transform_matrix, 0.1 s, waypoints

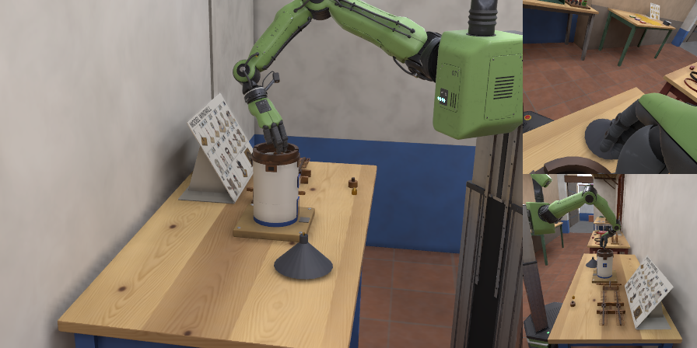R 432 -336 1067, -23 -1 -97, 7 100 -3, 24, tips 15 27 124, 24 66 126, 7 67 125, -10 40 66. Base. Camera 1176 1351 1643, -36 -87 -34, -92 38 0
matrix: -0.969 0.072 -0.235 0.432 0.077 0.997 -0.012 -0.336 0.233 -0.029 -0.972 1.067; gripper: 0.024; thumb: 0.015 0.027 0.124; index: 0.024 0.066 0.126; middle: 0.007 0.067 0.125; ring: -0.010 0.040 0.066
base: 0.000 0.000 0.000

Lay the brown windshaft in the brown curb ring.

matrix: -0.903 0.428 -0.050 0.468 0.423 0.903 0.075 -0.405 0.078 0.047 -0.996 1.087; gripper: 0.023; thumb: 0.014 0.026 0.124; middle: 0.007 0.066 0.125; ring: -0.010 0.041 0.065
